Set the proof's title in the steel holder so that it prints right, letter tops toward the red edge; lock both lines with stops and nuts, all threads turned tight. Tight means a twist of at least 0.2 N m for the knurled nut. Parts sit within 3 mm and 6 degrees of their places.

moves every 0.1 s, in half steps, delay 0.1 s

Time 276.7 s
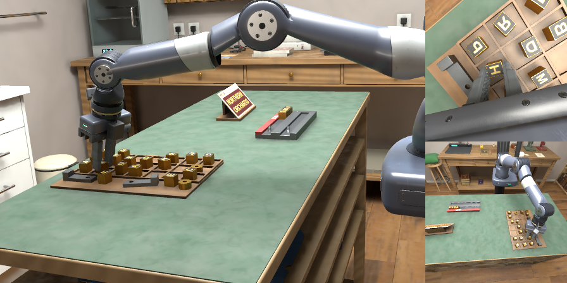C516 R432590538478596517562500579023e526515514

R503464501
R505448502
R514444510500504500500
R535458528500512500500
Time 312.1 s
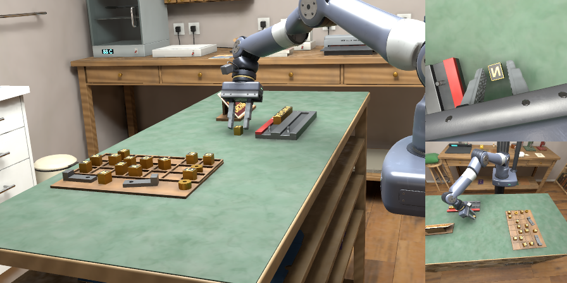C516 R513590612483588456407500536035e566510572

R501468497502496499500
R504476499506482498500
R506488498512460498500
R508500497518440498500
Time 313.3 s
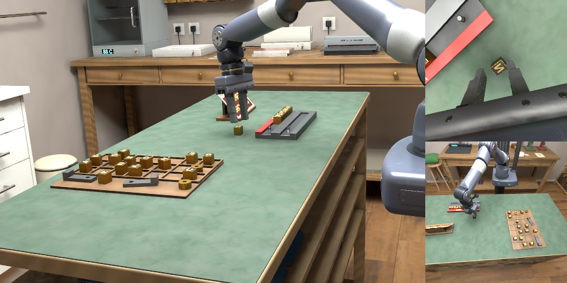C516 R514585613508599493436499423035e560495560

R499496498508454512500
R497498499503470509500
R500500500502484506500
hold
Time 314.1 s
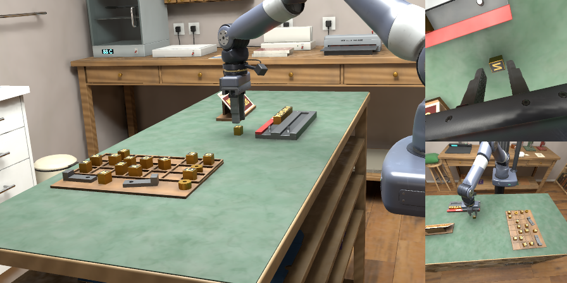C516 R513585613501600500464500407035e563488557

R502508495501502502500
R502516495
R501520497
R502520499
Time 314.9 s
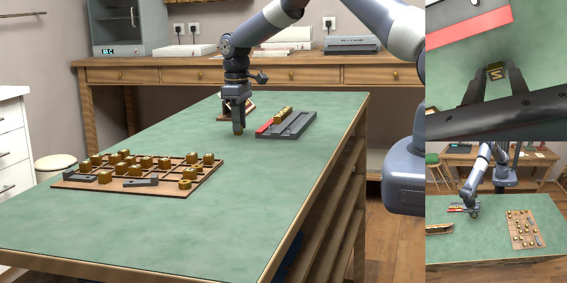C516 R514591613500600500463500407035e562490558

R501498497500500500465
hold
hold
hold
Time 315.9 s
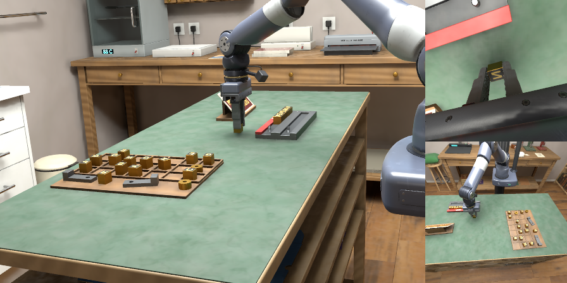C516 R514588612500600500463500407023e562489557

R516450503500526500500
R527476505500546500500
R538492506500562500500
R544496506500574500500
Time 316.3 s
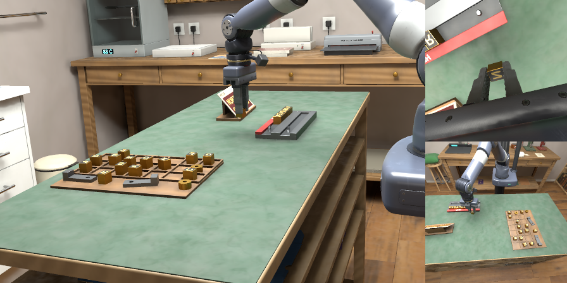C516 R517579613500600500446500416023e566483556

R549498508500582500500
R549498508500582500500
R549498506502582499500
R547498507501580497500
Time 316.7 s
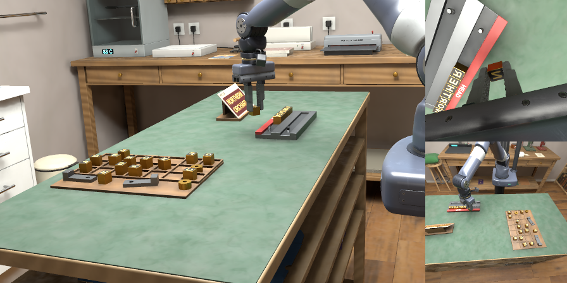C516 R527579615499600500408499460023e571480556

R544498506500574500500
R541500507500568500500
R534502505500556500500
R524508502500540500500
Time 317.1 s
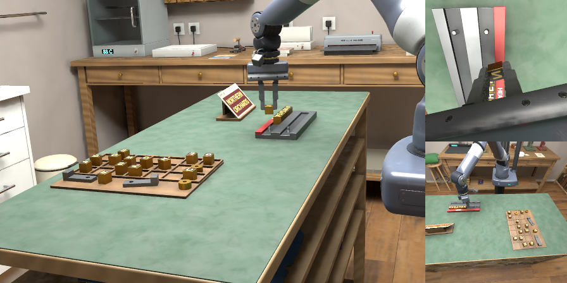C516 R536579617500600500401500515023e576477556

R515508499500524500500
R506504500500512500500
hold
R502500499
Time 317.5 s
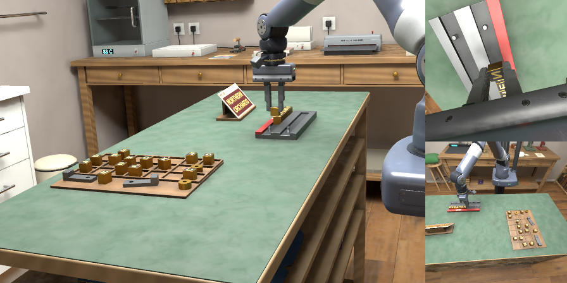C516 R539580617500600500407500536023e577477557

hold
hold
R502502499
R503508501
R503516501
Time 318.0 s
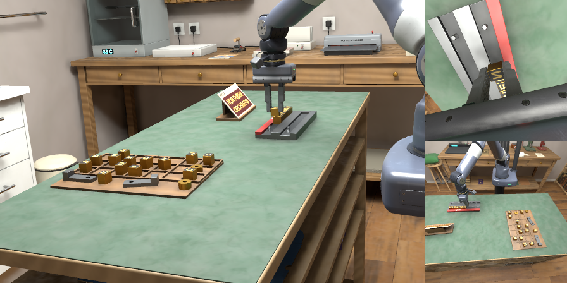C516 R540581617500600500407500536023e577477557

R503518501502500499500
R502518499
R502516499
R503514501
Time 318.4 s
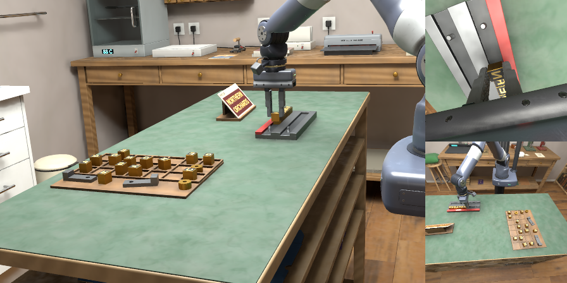C516 R540585618500600501407500536023e577479559

R503510501
R503508501
R503504501
R502500499
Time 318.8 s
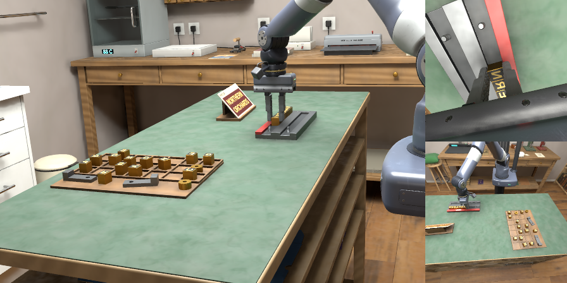C516 R540588619500600501407500536023e576480560

hold
hold
R501500497500500500510
hold
hold
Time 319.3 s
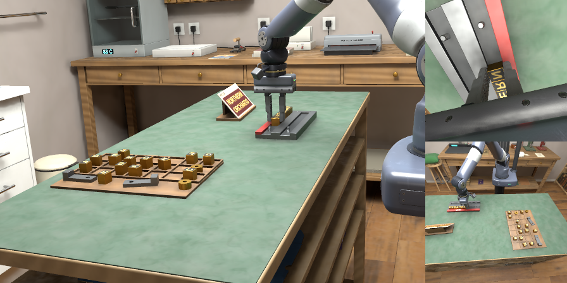C516 R540588619500600501407500536033e576480560

R502500499
R502492499
R502478499
R499468496500498500500
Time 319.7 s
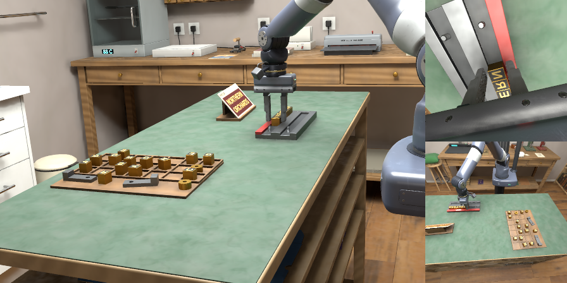C516 R540587619500600501407500536033e576480560

R490464491500496500503
R471472472500486500500
R444486447500472500500
R420496426500460500500
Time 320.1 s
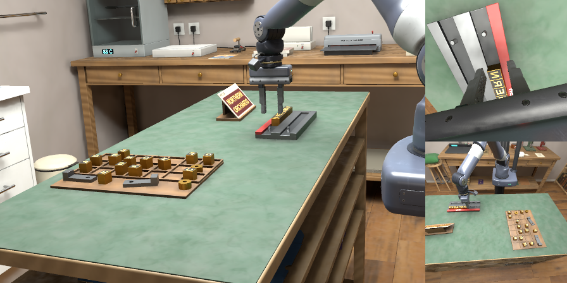C516 R535581614500600501404500528036e576477557

R406500412500454500500
R399498404500450500500
R398498402498448501500
R399498404498448501500
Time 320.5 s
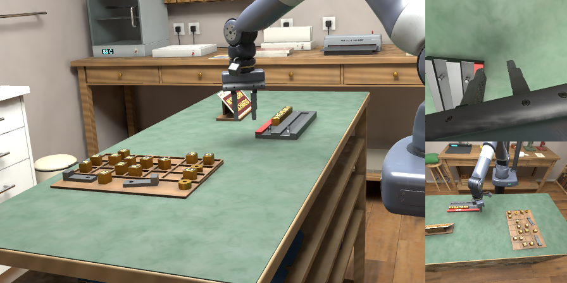C516 R515581595500600501400500494036e566476547

R397500404500448500500
R397500404500450500500
R397500404498448501500
R397500404498448501500
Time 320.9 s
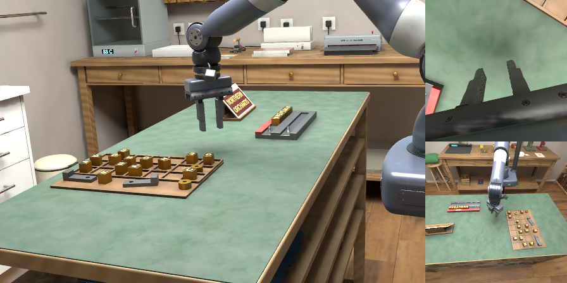C516 R492581574501600501410501456036e555479537

R400498406499450503500
R400498407499450503500
R407500414500454500500
R422504427500462500500
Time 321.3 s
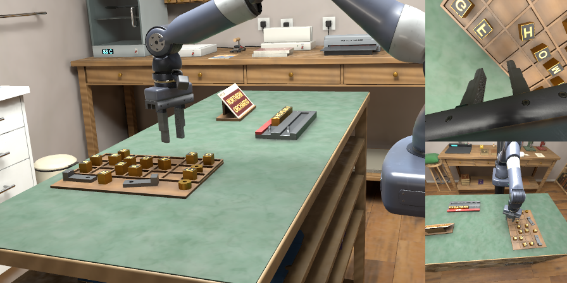C516 R470581554500600500433500425036e543487528

R443510446498470501500
R465510466499480503500
R481508483501490502500
R494504494
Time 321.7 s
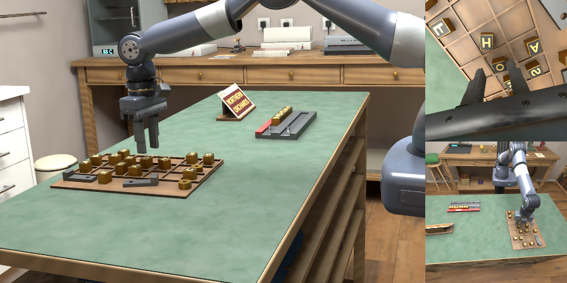C516 R458583543500600500449500414036e535496522

hold
R502498499498500501500
hold
hold
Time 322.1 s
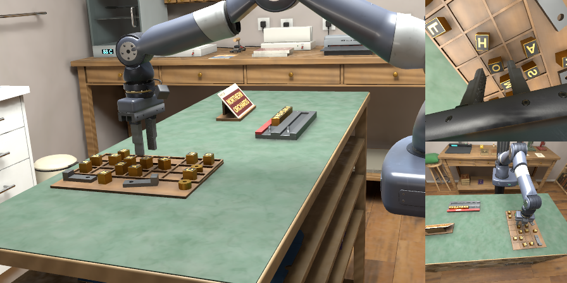C516 R457584542500600500450500413036e534497521

hold
hold
R503500503
hold
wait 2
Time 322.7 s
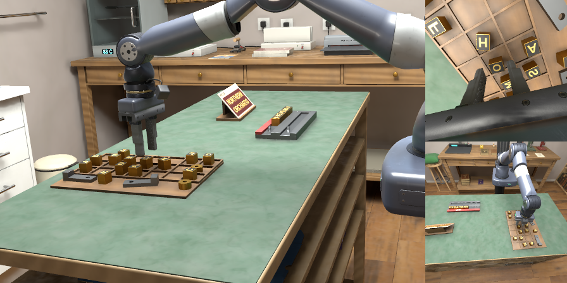C516 R458584543500600500450500413036e534498521

R503502501
R503508501
R503514501
R502520499
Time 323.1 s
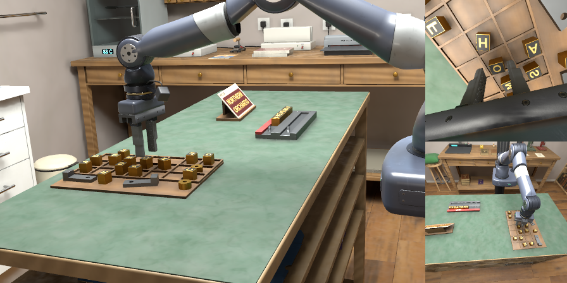C516 R458586543500600500450500413036e534499522

R502520499
R502516499
R503508501
R503504501
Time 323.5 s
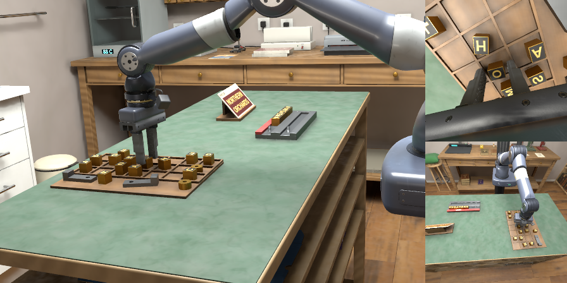C516 R457590543500600500450500413036e533500522

hold
R502500499500500500464
hold
R503498501
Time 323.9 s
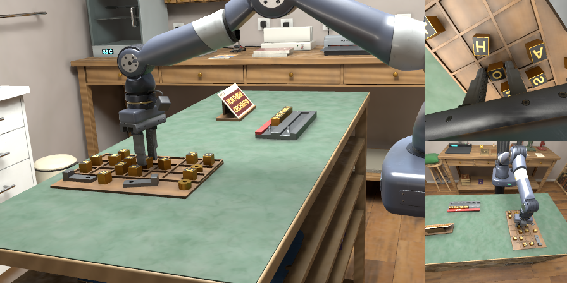C516 R457590543500600500450500413024e533501522

hold
hold
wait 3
R502482499
R502466499
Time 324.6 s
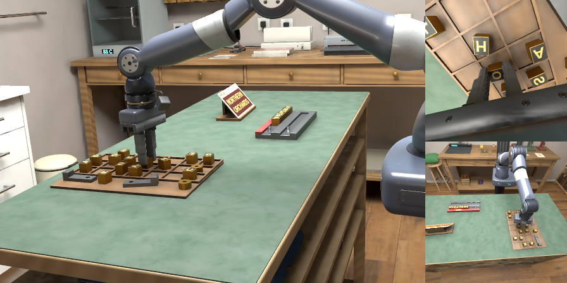C516 R458590543500600500450500413023e533500522

R505448502501502502500
R512442511500504500500
R534458531500512500500
R557482554500522500500
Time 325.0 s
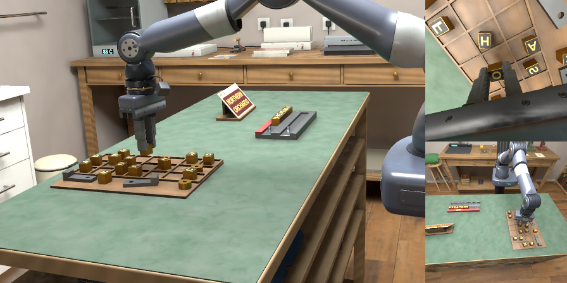C516 R459581544500600500449500414023e536495522

R579492576500530500500
R591496587500534500500
R598496593500536500500
R598496593500536500500
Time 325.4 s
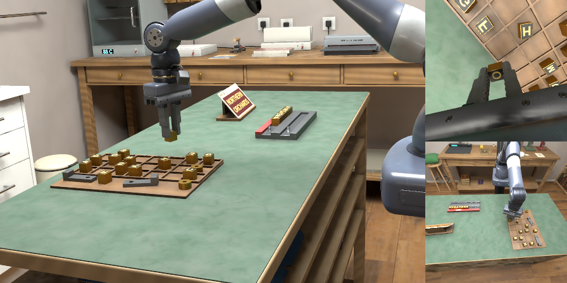C516 R474579559500600500432500427023e545485529

R600498594502536499500
R600498594502536499500
R600498593500536500500
R600498594500538500500
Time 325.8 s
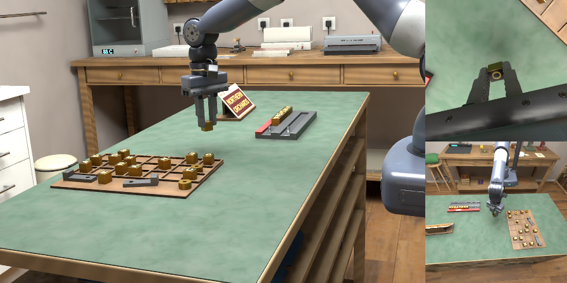C516 R495579579500600500415500447023e556478538

R597496591500538500500
R597496591502536499500
R600498594502536499500
R597498591500536500500
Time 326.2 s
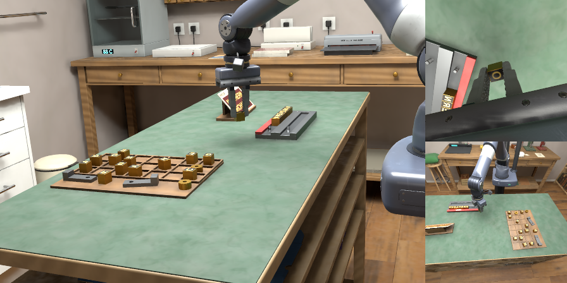C516 R519578603500600500403500477023e569476551

R598498593500536500500
R597498591501536497500
R598498593501538497500
R595498592500536500500
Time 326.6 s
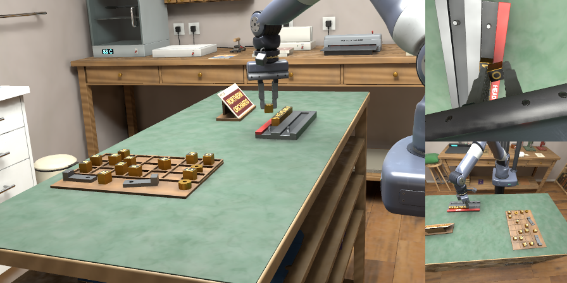C516 R538578621500600500400500501023e577478558

R594500588500534500500
R584500579502532499500
R565504560502524499500
R547506543502518499500
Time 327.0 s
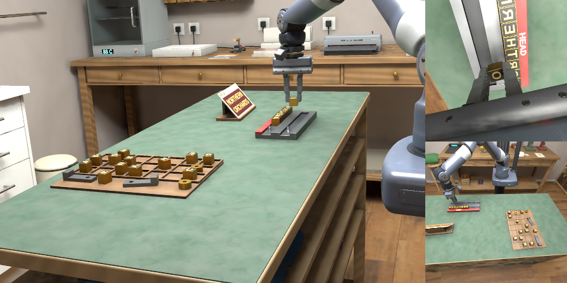C516 R557579640500600500404500527023e586485569

R527506524502510499500
R514504510500504500500
hold
hold
